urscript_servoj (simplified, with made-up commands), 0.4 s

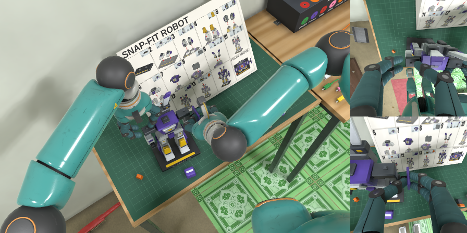R joints 91 38 -81 119 -140 98 16, 487 -50 167, 71 -11 -69, -12 -99 4, 0, tips 0 -9 143, 12 9 146, -12 8 146. L joints 100 46 -74 82 -82 91 -38, 517 97 221, 1 -2 -100, -11 -99 2, 23, tips 0 20 145, 12 -19 146, -12 -20 147. Torso joints 477. Base. Camera 142 137 898, 46 -16 -88, -52 -84 -12
right: servoj([1.5913, 0.6654, -1.4156, 2.0827, -2.4425, 1.7149, 0.2804])
right: rq_move(254)
right: set_thumb([0.000, -0.009, 0.143])
right: set_index([0.012, 0.009, 0.146])
right: set_middle([-0.012, 0.008, 0.146])
left: servoj([1.7514, 0.7941, -1.2920, 1.4365, -1.4258, 1.5890, -0.6672])
left: rq_move(209)
left: set_thumb([0.000, 0.020, 0.145])
left: set_index([0.012, -0.019, 0.146])
left: set_middle([-0.012, -0.020, 0.147])
set_torso([0.477])
set_base([0.000, 0.000, 0.0000])

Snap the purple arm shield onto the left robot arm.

right: servoj([1.6037, 0.6674, -1.4100, 2.0804, -2.4167, 1.7192, 0.2669])
right: rq_move(255)
right: set_thumb([0.000, -0.008, 0.143])
right: set_index([0.012, 0.008, 0.146])
right: set_middle([-0.012, 0.007, 0.146])
left: servoj([1.7716, 0.7886, -1.2982, 1.4378, -1.4298, 1.6099, -0.6539])
left: rq_move(197)
left: set_thumb([0.000, 0.026, 0.148])
left: set_index([0.012, -0.019, 0.147])
set_torso([0.475])
